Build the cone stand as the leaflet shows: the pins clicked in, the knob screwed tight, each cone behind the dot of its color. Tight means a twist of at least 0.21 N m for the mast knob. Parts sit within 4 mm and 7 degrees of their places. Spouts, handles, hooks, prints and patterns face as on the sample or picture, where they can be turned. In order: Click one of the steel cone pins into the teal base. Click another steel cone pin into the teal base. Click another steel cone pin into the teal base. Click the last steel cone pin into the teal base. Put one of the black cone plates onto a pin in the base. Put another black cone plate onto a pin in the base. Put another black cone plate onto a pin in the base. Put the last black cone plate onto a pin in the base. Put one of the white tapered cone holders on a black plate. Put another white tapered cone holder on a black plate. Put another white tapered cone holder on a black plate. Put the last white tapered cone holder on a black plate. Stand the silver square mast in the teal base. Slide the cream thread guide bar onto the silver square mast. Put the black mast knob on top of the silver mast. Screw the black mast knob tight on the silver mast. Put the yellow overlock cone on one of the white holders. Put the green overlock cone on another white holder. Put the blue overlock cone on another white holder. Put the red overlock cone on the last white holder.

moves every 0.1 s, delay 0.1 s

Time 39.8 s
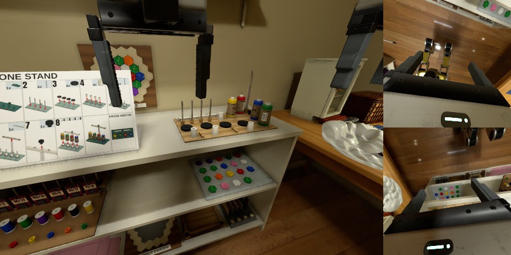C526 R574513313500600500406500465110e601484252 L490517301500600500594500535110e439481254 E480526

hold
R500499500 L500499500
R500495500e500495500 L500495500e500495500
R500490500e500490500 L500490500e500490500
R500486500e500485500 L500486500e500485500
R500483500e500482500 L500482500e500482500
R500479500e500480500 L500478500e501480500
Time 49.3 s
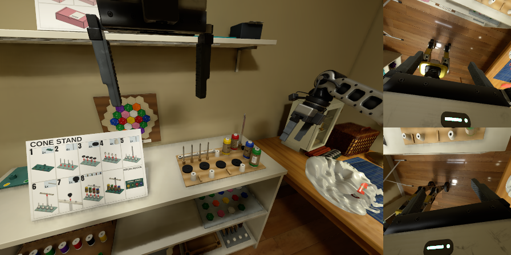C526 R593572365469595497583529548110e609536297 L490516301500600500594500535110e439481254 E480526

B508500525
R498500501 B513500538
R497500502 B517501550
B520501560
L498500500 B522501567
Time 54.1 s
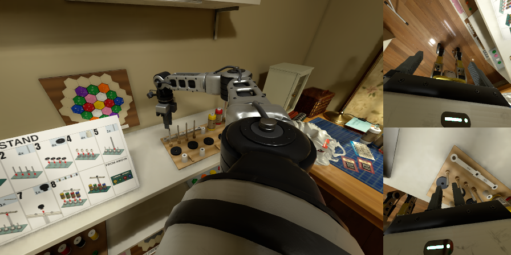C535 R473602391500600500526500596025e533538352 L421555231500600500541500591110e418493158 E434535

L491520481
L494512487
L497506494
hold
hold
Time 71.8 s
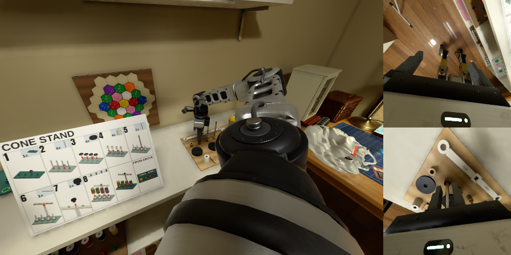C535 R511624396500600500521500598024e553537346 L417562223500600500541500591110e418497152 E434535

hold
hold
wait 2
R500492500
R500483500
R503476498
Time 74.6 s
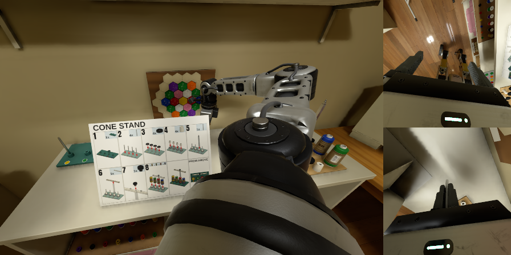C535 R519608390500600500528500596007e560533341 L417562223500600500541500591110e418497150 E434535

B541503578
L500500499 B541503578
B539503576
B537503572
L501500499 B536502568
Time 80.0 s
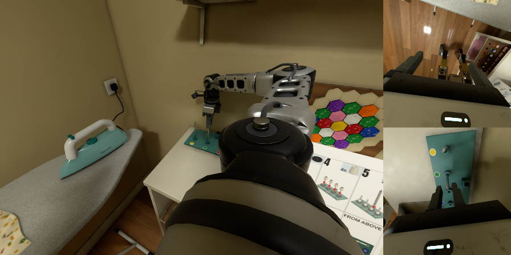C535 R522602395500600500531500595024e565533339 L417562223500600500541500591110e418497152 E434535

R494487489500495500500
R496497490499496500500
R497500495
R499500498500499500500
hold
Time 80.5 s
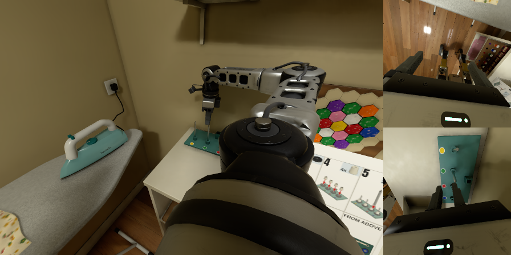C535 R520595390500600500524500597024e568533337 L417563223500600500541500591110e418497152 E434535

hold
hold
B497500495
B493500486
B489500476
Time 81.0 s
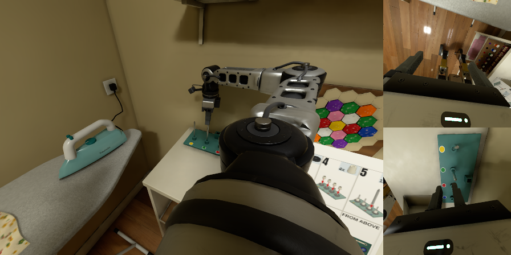C535 R520595390500600500524500597024e568533337 L417563223500600500541500591110e418497152 E434535

R502500500 B485501466
L500500501 B481501457
R501500500 B477501450
B474501443
R501500500 B471502436
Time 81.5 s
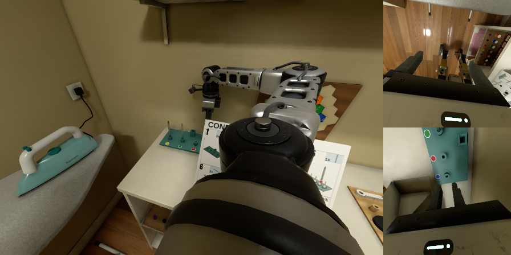C536 R520596390500600500524500597024e568533337 L417563224500600500541500591110e418497152 E434535

L501500500 B469502431
R501500499 B467502427
R501500500 B465502424
B465503422
B465503421
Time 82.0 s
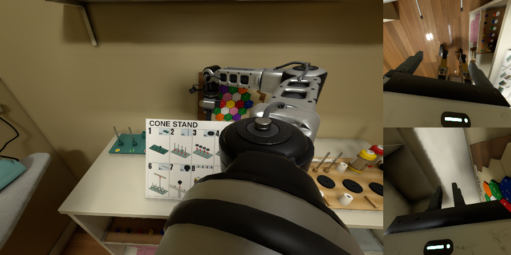C536 R520596390500600500524500597024e568533336 L417563224500600500541500591110e417497152 E434535

B465503422
B466502424
B467502428
B469502432
B472502438
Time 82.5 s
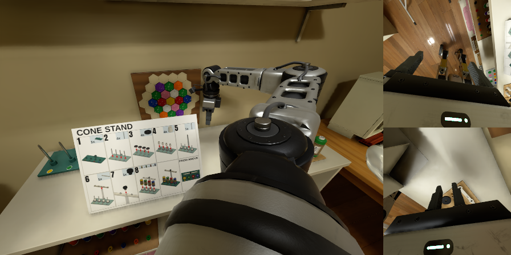C536 R520596390500600500524500597024e568533337 L417563224500600500541500591110e417497152 E434535

B475501445
L499500500 B479501452
R499500500 B482501460
R498500500 B486501469
L499500499 B490500479
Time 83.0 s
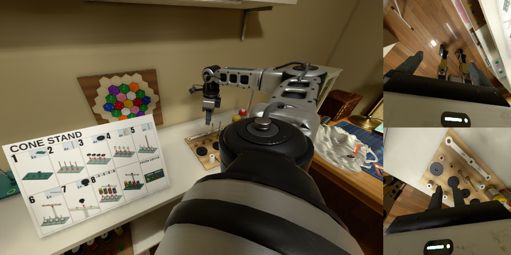C535 R520595390500600500524500597024e568533337 L417563224500600500541500591110e417497152 E434535

R499500500 B495500488
R498500500
hold
hold
hold
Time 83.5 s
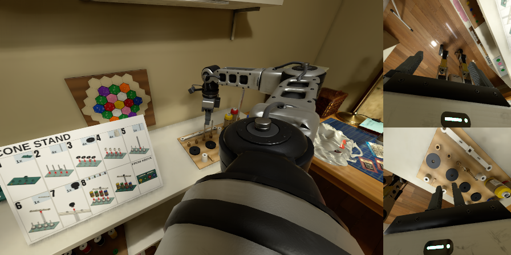C535 R520595390500600500524500597024e568533337 L417563223500600500541500591110e418497152 E434535

hold
R499504508500499500500
R498508516500497500500
R497511524500495500500
R497512527500495500500
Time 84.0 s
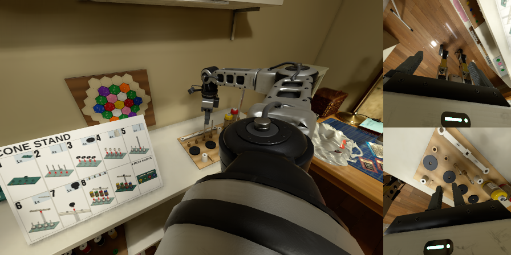C535 R519598397500600500519500598024e563534340 L417563223500600500541500591110e418497152 E434535

R498511523500496500500
R499508516501497500500
R499503508
hold
R500500500500500500500
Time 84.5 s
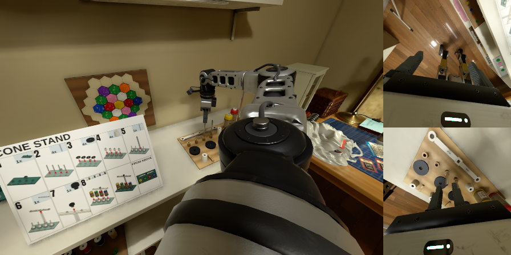C535 R518602404500600500515500599024e557535344 L417563223500600500541500591110e418497152 E434535

hold
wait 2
R500507500
R500515500
R500521500
R500525500
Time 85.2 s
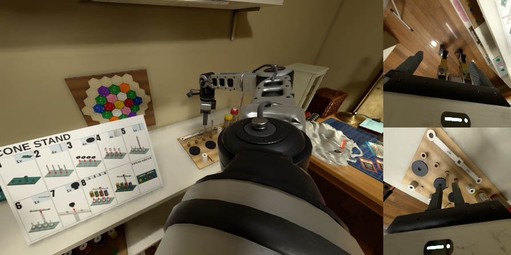C535 R518608404500600500515500599024e556535345 L417563223500600500541500591110e418497152 E434535

R499527500
R500526500
R500523500
R500519500
R500514500
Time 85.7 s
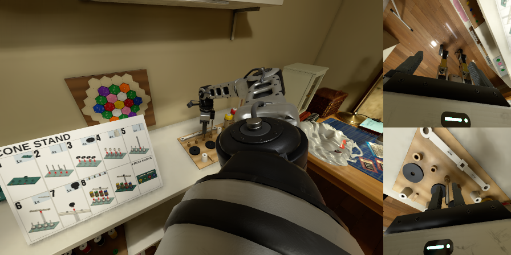C535 R518620404500600500515500599024e552537347 L417563223500600500541500591110e418497152 E434535

R500509500
R500505500
hold
hold
R500499500500500500476
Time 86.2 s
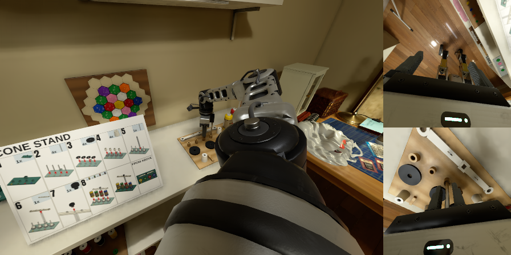C535 R518624404500600500515500599024e550538347 L417563223500600500541500591110e418497152 E434535

hold
hold
hold
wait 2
R500493500
R500485500
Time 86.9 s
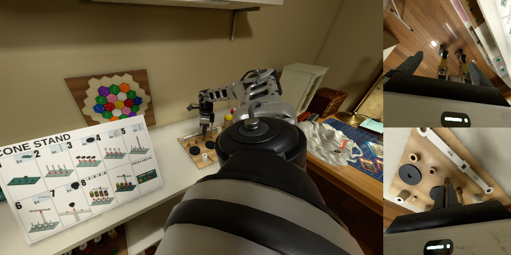C535 R518623404500600500515500599007e551537347 L417563223500600500541500591110e418497152 E434535

R499479499
R496476497500501500500
R487479490500503500500
R478485483500504500500
R475491481500505500500
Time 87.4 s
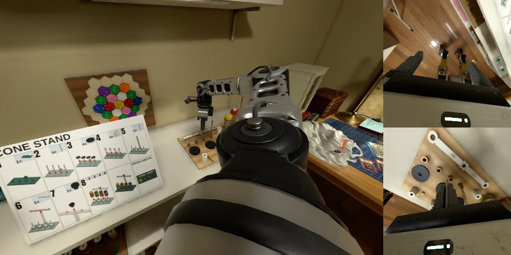C535 R514612401500600500518500598007e554536345 L417563223500600500541500591110e417497152 E434535

R477495482499505500500
R482498486499504500500
R488499491500502500500
R494499495500501500500
hold
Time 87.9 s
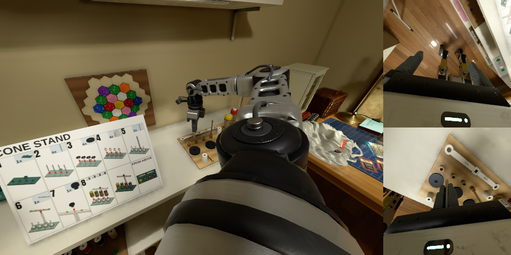C535 R504610393500600500525500597007e554535345 L417563223500600500541500591110e418497152 E434535

hold
hold
B501500503
B505500510
B510500521
R498500500 B515501533
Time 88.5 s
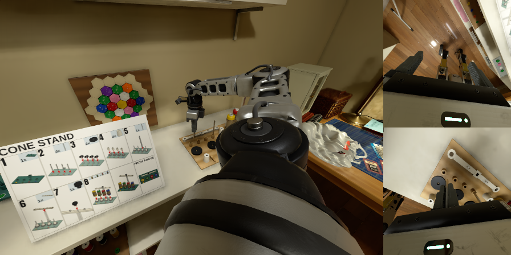C535 R504610393500600500525500597007e554535346 L417562223500600500541500591110e417497152 E434535

B520501543
R498500500 L499500499 B524501552
B527501559
B530502566
L500500499 B533502571
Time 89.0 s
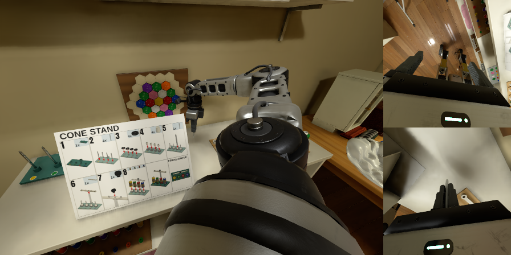C536 R503610393500600500525500597007e554535346 L417562223500600500541500591110e417497152 E434535

R499499500 B534502574
R499500500 B535502576
B535503576
B534503575
B532502571
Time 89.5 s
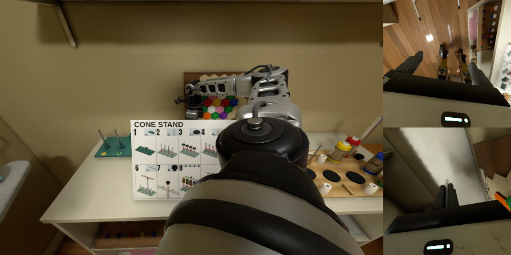C536 R503610393500600500525500597007e554535346 L417562223500600500541500591110e418497152 E434535

B530502566
B527502559
B523501552
B519501543
R502499500 L501500500 B515500533
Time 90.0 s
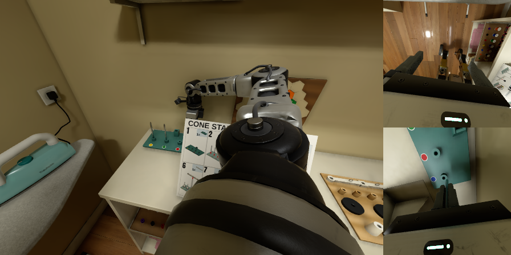C535 R503610393500600500525500597007e554535346 L417562223500600500541500591110e418497152 E434535

B510500522
B505500511
R502500500 L501500501
hold
hold
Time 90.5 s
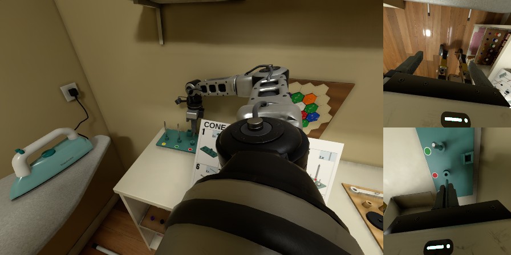C535 R504610393500600500525500597007e554535346 L417563223500600500541500591110e417497152 E434535

hold
R499500500
R497504500500501500500
R495508500500502500500
R494509500500502500500
